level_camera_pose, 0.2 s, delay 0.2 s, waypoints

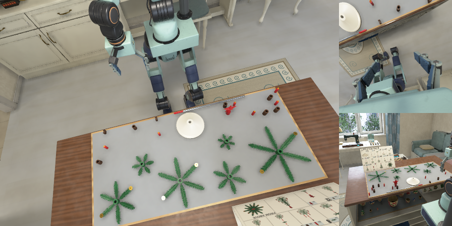R -242 606 513, -1 100 5, -99 0 -12, 118. Camera 849, -12 90 43, 99 13 0
R440652378499600505401500488118

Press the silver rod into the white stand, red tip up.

R453656376502598518401499515049
